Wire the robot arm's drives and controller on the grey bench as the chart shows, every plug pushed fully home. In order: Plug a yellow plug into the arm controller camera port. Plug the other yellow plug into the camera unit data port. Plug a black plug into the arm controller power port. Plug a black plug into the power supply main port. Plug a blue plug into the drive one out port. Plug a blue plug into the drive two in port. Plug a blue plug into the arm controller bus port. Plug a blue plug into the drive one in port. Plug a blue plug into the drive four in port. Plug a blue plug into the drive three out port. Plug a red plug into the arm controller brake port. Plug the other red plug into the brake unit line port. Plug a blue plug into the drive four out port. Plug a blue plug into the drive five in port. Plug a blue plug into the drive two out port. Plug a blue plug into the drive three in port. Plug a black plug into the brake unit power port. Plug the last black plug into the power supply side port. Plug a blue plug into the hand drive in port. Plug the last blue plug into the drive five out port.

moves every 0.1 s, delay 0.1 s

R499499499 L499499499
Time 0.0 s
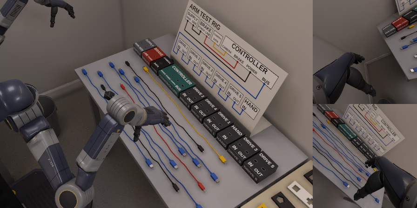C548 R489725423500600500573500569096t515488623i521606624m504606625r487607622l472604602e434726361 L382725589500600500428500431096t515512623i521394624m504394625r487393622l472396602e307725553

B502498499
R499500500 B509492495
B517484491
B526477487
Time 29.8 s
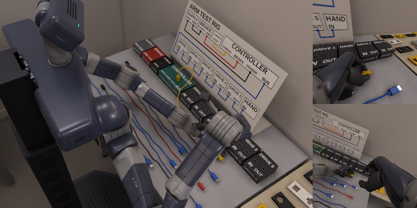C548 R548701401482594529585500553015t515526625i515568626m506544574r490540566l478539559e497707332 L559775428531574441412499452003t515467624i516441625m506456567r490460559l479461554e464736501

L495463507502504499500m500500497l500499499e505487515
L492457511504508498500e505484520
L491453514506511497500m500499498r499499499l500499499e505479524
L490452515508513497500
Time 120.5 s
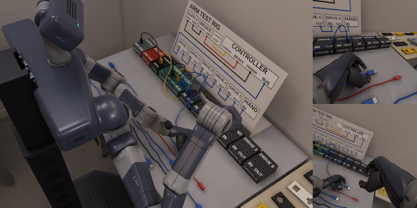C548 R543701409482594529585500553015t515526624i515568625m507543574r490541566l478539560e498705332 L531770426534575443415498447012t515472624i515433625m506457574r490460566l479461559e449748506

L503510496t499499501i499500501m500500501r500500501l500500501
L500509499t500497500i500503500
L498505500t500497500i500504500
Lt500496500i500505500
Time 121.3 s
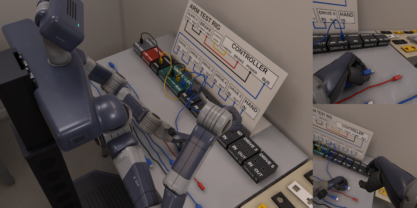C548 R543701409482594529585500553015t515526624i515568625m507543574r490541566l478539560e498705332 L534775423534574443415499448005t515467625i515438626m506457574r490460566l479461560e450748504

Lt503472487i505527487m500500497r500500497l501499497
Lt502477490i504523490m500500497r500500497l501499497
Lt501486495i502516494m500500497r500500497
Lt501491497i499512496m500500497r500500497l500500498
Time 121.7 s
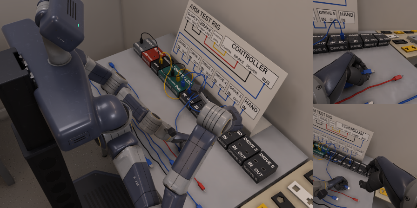C548 R544701409482594529585500553015t515526624i515568625m507543574r490541566l478539560e498705332 L534776423534574443415499448001t515464623i518440625m506457571r490460563l479460556e450749504

Lt503491497m500500497r500500497l500500498
Lt503491497i501510496
L499499500t501495499i501505499m500500499r500499500
L499498500t499500500i501500500m500500502r500500502l500500501
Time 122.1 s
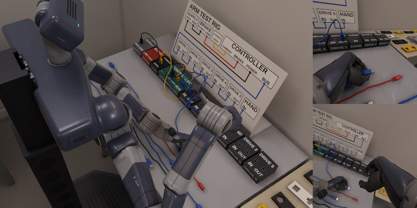C548 R544701409482594529585500553015t515526624i515568625m507543574r490541566l478539560e498705332 L534776424534574443415499448003t515466624i516440625m506456567r490460559l479460554e450749504

Lt499501500i501498500m500500502
Lt499502500i500497500
Lt500502500i500497500
Lt501499500i499501500m500500505r500500505l500501505
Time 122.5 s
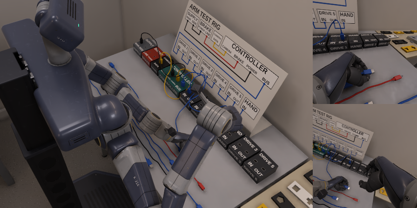C548 R544701409482594529585500553015t515526624i515568625m507543574r490541566l478539560e498705332 L534775423534574443415499448006t515468624i517437625m506456569r491460561l479460555e450748504

Lt501496500i499504500
Lm500500504
Lt500501500
Lt500493498i501509497r499500499
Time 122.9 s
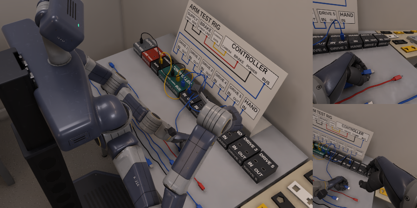C548 R544701409482594529585500553015t515526624i515568625m507543574r490541566l478539560e498705332 L534775423534574443415499448004t515467624i515438626m506457574r491460566l478461559e450748504

Lt502482494i503519493m500500497r500500497l501500498
Lt503471488i505526488r500500497
Li505526488m500500497r500500497l501500497
Lt503472488i505527488m500500497r500500497
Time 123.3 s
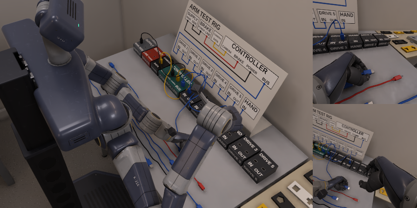C548 R544701409482594529585500553015t515526624i515568625m507543574r490541566l478539560e498705332 L534775423534574443415499448002t515466624i516441625m506457572r490460564l479461558e450748504

Lt504472488m500500497r500500497l501500498
Lm500500497r500500497l500500498
hold
Li505527487m500500497r500499497l500500498
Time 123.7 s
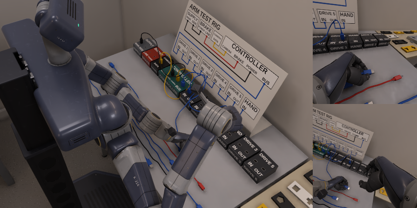C548 R544701409482594529585500553015t515526624i515568625m507543574r490541566l478539560e498705332 L534775423534574443415499448002t515465624i516441625m506456568r490460560l479461555e450748504

hold
Lm500500497l500499498
hold
Lm500499498r499499499
hold
L499490500m500499499l500499499e505496502
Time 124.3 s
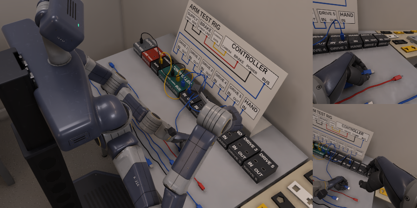C548 R544701409482594529585500553015t515526624i515568625m507543574r490541566l478539560e498705332 L534775423534574443415499448002t515465624i516441625m507456564r490459557l479460552e450748504

L498478501r500499499e509492503
L498470502502503501500e513488505
L498466503504507503500e518483507
L499466503506510504500e521477508
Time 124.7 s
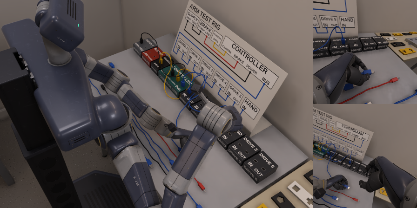C548 R544701409482594529585500553015t515526624i515568625m507543574r490541566l478539560e498705332 L533767424533575443414499449003t515465624i516441625m507455563r490458556l478459551e453745505

L499468503508513505500
L498469503509515505500
L498469503509515505500
L498469503508516504500
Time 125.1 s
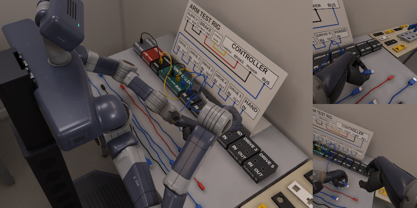C548 R544701409482594529585500553015t515526624i515568625m507543574r490541566l478539560e498705332 L533753425517583448406498466003t515465624i516441625m507455563r490458556l478459551e462735509

L499470502508516504500
L499471504508516503500e516470504
L500473505508517502500
L502476508507516501500
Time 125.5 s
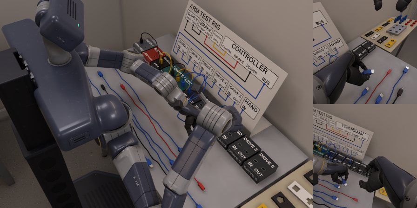C548 R544701409482594529585500553015t515526624i515568625m507543574r490541566l478539560e498705332 L532741427500590457401495489003t515465624i516441625m507455563r490458556l478459551e469722511

L503479509507516500500
L504483513507517499500
L506487516507517498500
L509491519507516496500
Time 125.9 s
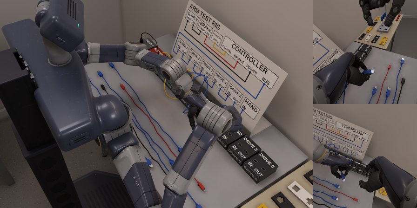C548 R544701409482594529585500553015t515526624i515568625m507543574r490541566l478539560e498705332 L533732431490594469401494514003t515465624i516441625m507455563r490458556l478459551e473713512

L510494521507515495500
L511497523507515494500
L511498524508515493500e497493510
L511498525508514491500e496493512
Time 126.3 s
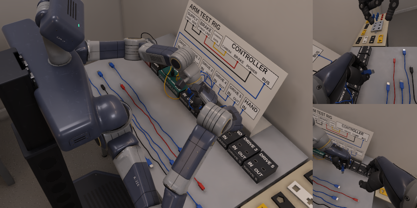C548 R544701409482594529585500553015t515526624i515568625m507543574r490541566l478539560e498705332 L538729441490598482407498537003t515465624i516441625m507455563r490458556l478459551e472710516

L511498525508513490500
L511499524508512489500
L511499524509511488500
L509501523509510488500
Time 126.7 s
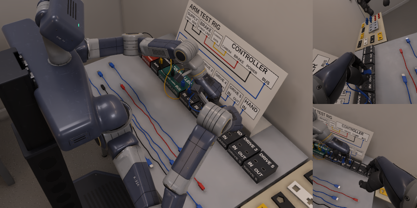C548 R543701409482594529585500553015t515526624i515568625m507543574r490541566l478539560e498705332 L545729452503600495417505556003t515465624i516441625m507455563r490458556l478459551e470708521

L508502522509509487500
L507505519509508487500
L506508516510507487500
L504512512510507486500
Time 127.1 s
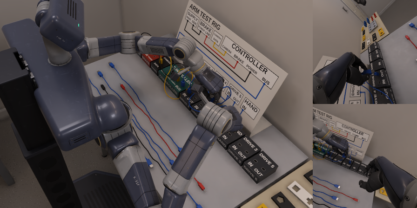C548 R543701409482594529585500553015t515526624i515568625m507543574r490541566l478539560e498705332 L550730462522597508428511568003t515465624i516441625m507455563r490458556l478459551e466710526

L503516509510506486500e489510510
L502520507511505487500e489511508
L500523504511505487500
L499526502511504486500
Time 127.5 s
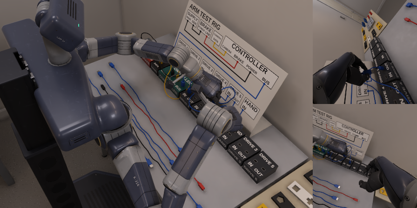C548 R543701409482594529585500553015t515526624i515568625m507543574r490541566l478539560e498705332 L553737467543588520437513577003t515465624i516441625m507455563r490458556l478459551e462715530

L499527500512504486500
L499528500512503488500
L499529501511503489500
L502527502507502492500
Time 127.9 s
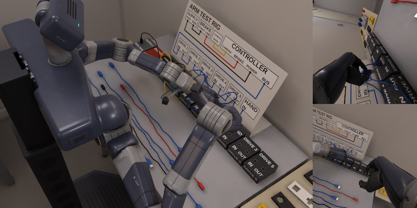C548 R543701409482594529585500553015t515526624i515568625m507543574r490541566l478539560e498705332 L554749468561573531444511582003t515465624i516441625m507455563r490458556l478459551e456724530

L505523504
L504515504
hold
hold
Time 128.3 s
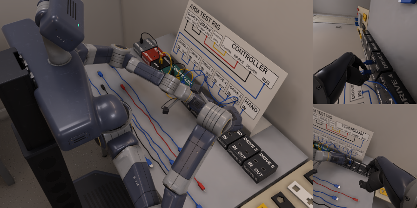C548 R544701409482594529585500553015t515526624i515568625m507543574r490541566l478539560e498705332 L556759469566567535446509584003t515465624i516441625m507455563r490458556l478459551e453730528

hold
hold
L499500500
hold
L499501500
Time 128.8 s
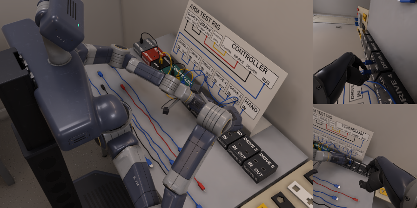C548 R543701409482594529585500553015t515526624i515568625m507543574r490541566l478539560e498705332 L556759469566567535446509584003t515465624i516441625m507455563r490458556l478459551e453731528

L499502500
L499504501
L498505502
hold
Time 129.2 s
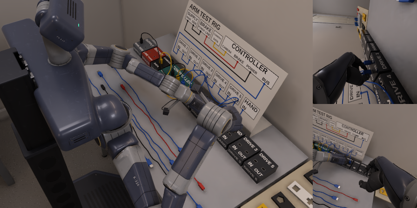C548 R543701409482594529585500553015t515526624i515568625m507543574r490541566l478539560e498705332 L556760469566567534447510584002t514465624i516441625m507455563r490458556l478459551e453731527

hold
L500502501
hold
Lt505472487r500499500l500499500
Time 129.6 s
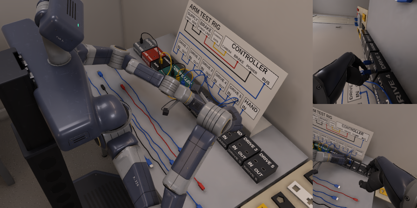C548 R543701409482594529585500553015t515526624i515568625m507543574r490541566l478539560e498705332 L556760469566566534447510584002t514465624i516441625m507455563r490458556l478459551e453732527

Lt506467484i506530484
L499502502t507465482i507533482
L499503502499500500500t507464481i507534481
L498506502498500499500
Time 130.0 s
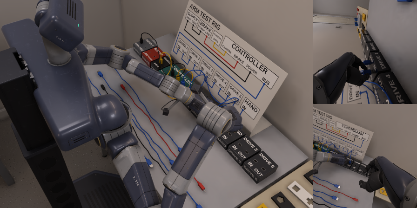C548 R543701409482594529585500553015t515526624i515568625m507543574r490541566l478539560e498705332 L556760469566566534447510584002t514464624i516440625m507455563r490457556l478458551e453732527

L498508503497500498500
L498509504497500498500
L498512505497499498500
L498514506496499499500
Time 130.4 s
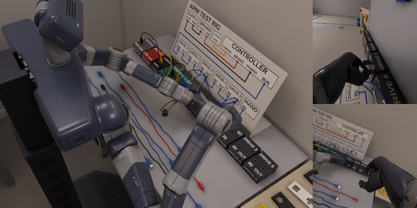C548 R543701409482594529585500553015t515526624i515568625m507543574r490541566l478539560e498705332 L556762470569565531448516584001t513463623i516439625m507455563r490457556l478458551e450734528

L499516507497499499500
L499515506t510468483i508537480
Lt508469484
hold
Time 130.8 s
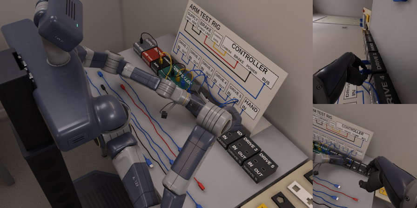C548 R543701408482594529585500553015t515526624i515568625m507543574r490541566l478539560e498705332 L555764470571564528448521583000t511460622i515437626m507455563r490457556l478458551e446738527

hold
L501504501505499505500t505484494i504521493e513487502
L502499498509499508500t501500500i500501500
L502499498t500501500i500498500
L501500499502500502500t499501500i499497500
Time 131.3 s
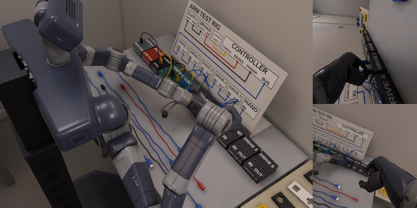C548 R543701409482594529585500553015t515526624i515568625m507543574r490541566l478539560e498705332 L555763470567566533447512584002t512462623i516437626m507455563r490457556l478458551e451734527

Lt500502499i500496499
Lt501507500i499495500m500500502r500501502l500501501
Lt503509501i500498500m500499504r500500504l501502505
Lm500502508r500501504l500501503
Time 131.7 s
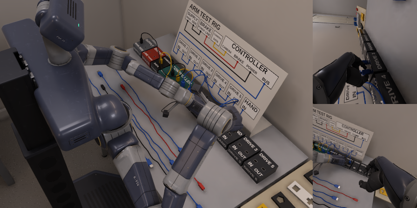C548 R544701409482594529585500553015t515526624i515568625m507543574r490541566l478539560e498705332 L556764470566567534447510584008t511467622i515432625m507455564r490457557l478458551e452732527

L498499500t502504502m500502507r500503504l501502503
Lt502501501m500501505r500502504l501502503
Lr500501505l501501504
Lt501500500m499500502
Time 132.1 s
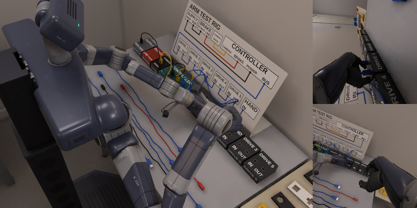C548 R544701409482594529585500553015t515526624i515568625m507543574r490541566l478539560e498705332 L556763469566567534447510584015t514474624i515432626m507457572r490460562l479461556e452732527

hold
Ll500500501
L496495498
L490488495
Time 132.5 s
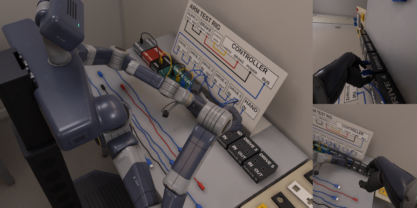C548 R544701409482594529585500553015t515526624i515568625m507543574r490541566l478539560e498705332 L556763469566567534447510584015t515474624i515432626m506457573r490460566l479461559e452732527

L487482494499500501500
L487478495498499504500
L489477496495498507500
L492476496492498511500
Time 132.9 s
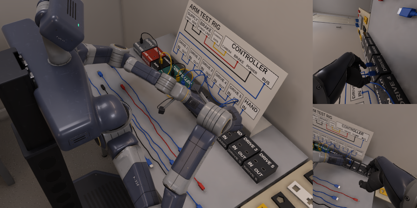C548 R543701409482594529585500553015t515526624i515568625m507543574r490541566l478539560e498705332 L551755467563570533445510583015t515474624i515432626m506457573r490460566l479461560e452731529

L493474497491497515500
L493474497491496516500
L493475496491496515500
L493475497491496515500
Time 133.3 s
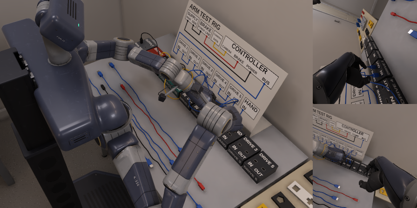C548 R544701409482594529585500553015t515526624i515568625m507543574r490541566l478539560e498705332 L547745465544586525439508579015t515474624i515432626m506457573r490460566l479461560e458722529

L492477496491495515500e514479496
L491480496492494515500
L489483495493493515500
L487486494493493515500
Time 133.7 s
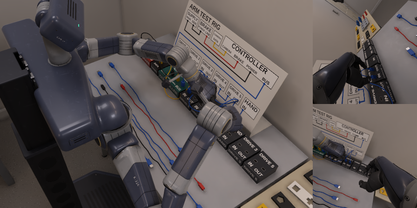C548 R544701409482594529585500553015t515526624i515568625m507543574r490541566l478539560e498705332 L543736463521596516432503573015t515474624i515432626m506457573r490460566l479461560e464713528

L485489493493492515500
L483493493493491515500
L481496492494490514500
L480498492495489513500
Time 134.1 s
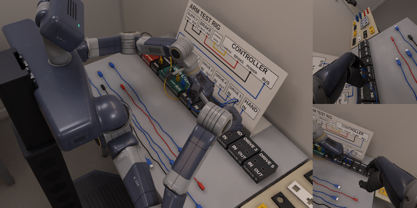C548 R544701409482594529585500553015t515526624i515568625m507543574r490541566l478539560e498705332 L535732459497600506423493564015t515474624i515432626m506457574r490460566l479461560e468710525

L478499491495488512500
L477500490495487512500e500501499
L478500490495487510500e499501501
L478500491495486509500
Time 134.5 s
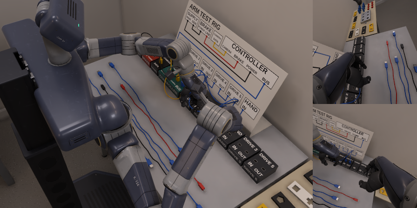C548 R544701409482594529585500553015t515526624i515568625m507543574r490541566l478539560e498705332 L525732454478598496414483549015t515474624i515432626m506457573r490460566l479461560e468710523

L478501492495484507500
L480502492495483505500
L483504493495483504500
L485507494495483502500
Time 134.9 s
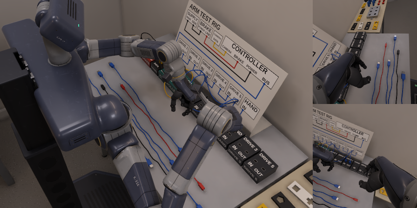C548 R543701409482594529585500553015t515526624i515568625m507543574r490541566l478539560e498705332 L517733450472594482407477528015t515474624i515432626m506457573r490460566l479461560e466713524

L488510494495483500500
L491512495495483498500
L494515497495483497500
L496518497494483496500e487518502
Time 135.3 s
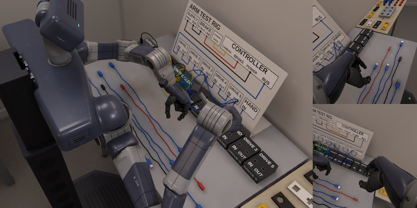C548 R544701409482594529585500553015t515526624i515568625m507543574r490541566l478539560e498705332 L513738447479592468402480504015t515474624i515432626m506457574r490460566l479461560e463720525

L498519497494484495500
L498519498494484494500
L498520498493485494500
L499520498493485493500
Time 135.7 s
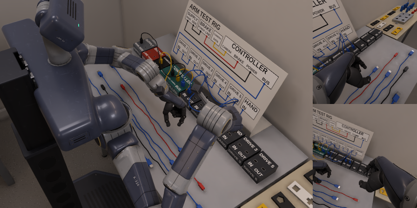C548 R544701409482594529585500553015t515526624i515568625m507543574r490541566l478539560e498705332 L513746445496590456403486481015t515474624i515432626m506457574r490460566l479461560e456730526

L499520498493485492500
L499520498492486491500
L498521497492487491500e470528491
L498521497491487491500e468527489
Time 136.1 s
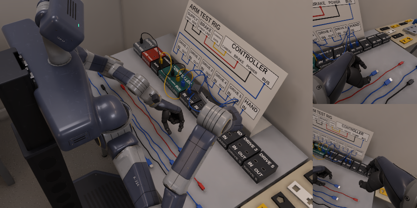C548 R544701409482594529585500553015t515526624i515568625m507543574r490541566l478539560e498705332 L514756444517583447408494461015t515474624i515432626m506457574r490460566l479461560e445743523

L500524497492489492500e468524487
L501529496495492494500e472519487
L501525496497496497500
L500512498499498499500
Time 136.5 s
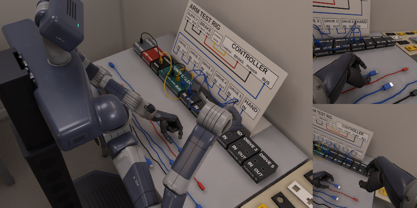C548 R543701409482594529585500553015t515526624i515568625m507543574r490541566l478539560e498705332 L515767442533575442414499449015t515474624i515432626m506457574r490460566l479461560e431753518

hold
hold
hold
L506503493i500501500
L512508486
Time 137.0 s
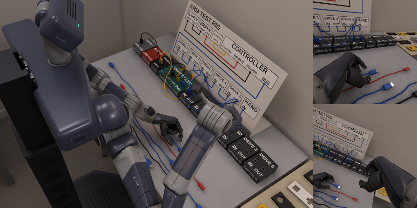C548 R544701409482594529585500553015t515526624i515568625m507543574r490541566l478539560e498705332 L515768441534574443415499448015t515474624i515432626m506457574r490460566l479461560e429755516

L512510487
L508509492t500496500i500505500
L503509496t500495500i500506500
L500509499t500495500i500506500
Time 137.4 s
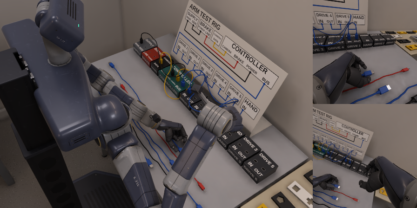C548 R544701408482594529585500553015t515526624i515568625m507543574r490541566l478539560e498705332 L520773436534575443415499448013t515473624i516433626m506457573r490460566l479461560e434754513

L499506500t500496500i500507500
Lt500496500i500507500
Lt500498500i500504500
Lt501489497i502512496m500500499r500500499l500500499
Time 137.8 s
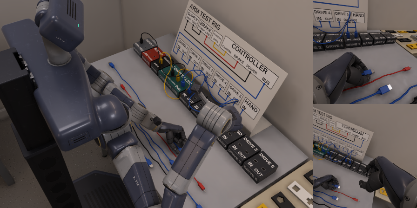C548 R543701409482594529585500553015t515526624i515568625m507543574r490541566l478539560e498705332 L521775436534574443415499448005t515468625i515440627m506457574r490460566l479461560e433755512

Lt502478492i504522490m501500497r500500497l501500497
Lt503470487i506529485
Lm500500497r500500497l501499497
Lt503470487i506529486m500500497r500500497
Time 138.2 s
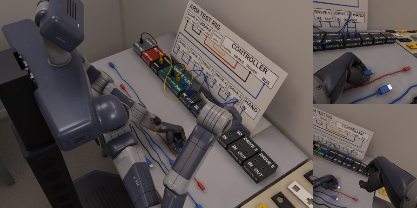C548 R544701409482594529585500553015t515526624i515568625m507543574r490541566l478539560e498705332 L521775436534574443415499448003t515467624i516442626m507457571r490460563l479461557e433755512

Lm500500497r500500497l500500498
Lm500500497r500500497l500500498
hold
Li506530485m500500497r500499497l500499498
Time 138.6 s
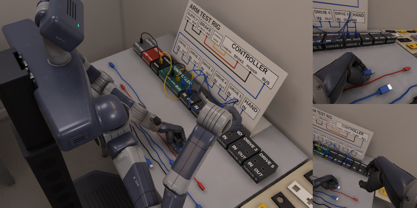C548 R543701409482594529585500553015t515526624i515568625m507543574r490541566l478539560e498705332 L521775436534574443415499448002t515466624i516442626m507456567r490460559l479460554e433755512

L499499501
Lm500500497l500499498
L499500501m500499498r499499499
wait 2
L499487501m500499499r500498499l500499499e508495503
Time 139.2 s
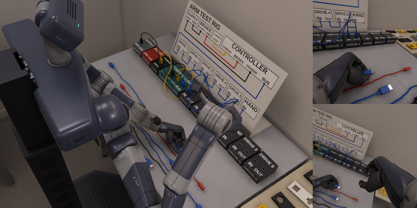C548 R543701409482594529585500553015t515526624i515568625m507543574r490541566l478539560e498705332 L521775436534574443415499448003t515466624i516442626m507455563r490459557l478459551e433755512

L499474501e515491505
L498467502503504501500e521486508
L498465504506508503500e526480511
L498466504507511505500e530475513
